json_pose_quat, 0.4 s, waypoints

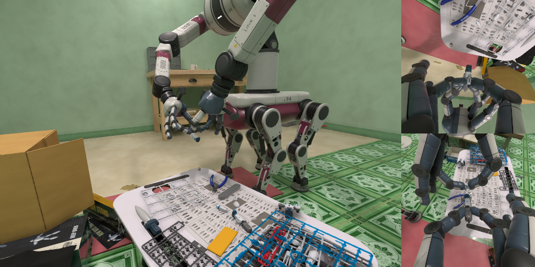R 550 225 453, -21 72 -66, 92 38 12, 6, tips 0 -13 144, 23 78 145, 0 11 146, -23 78 145. L 529 274 456, 26 -43 -87, 89 45 5, 6, tips 0 14 129, 23 -79 145, 0 -9 131, -23 -78 144. Camera 788 868 608, -39 -89 -24, -91 41 -3
{"right": {"position": [0.550, 0.225, 0.453], "rotation": [0.312, -0.487, -0.769, -0.272], "gripper": 0.006, "thumb": [0.000, -0.013, 0.144], "index": [0.023, 0.078, 0.145], "middle": [0.000, 0.011, 0.146], "ring": [-0.023, 0.078, 0.145]}, "left": {"position": [0.529, 0.274, 0.456], "rotation": [0.232, 0.511, 0.820, -0.114], "gripper": 0.006, "thumb": [0.000, 0.014, 0.129], "index": [0.023, -0.079, 0.145], "middle": [0.000, -0.009, 0.131], "ring": [-0.023, -0.078, 0.144]}}

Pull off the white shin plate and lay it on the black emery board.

{"right": {"position": [0.572, 0.149, 0.459], "rotation": [0.313, -0.487, -0.769, -0.272], "gripper": 0.000, "thumb": [0.000, 0.006, 0.135], "index": [0.023, 0.077, 0.145], "middle": [0.000, -0.018, 0.130]}, "left": {"position": [0.530, 0.280, 0.451], "rotation": [0.175, 0.413, 0.889, -0.088], "gripper": 0.000, "thumb": [0.000, 0.010, 0.126], "middle": [0.000, -0.001, 0.126], "ring": [-0.023, -0.078, 0.145]}}
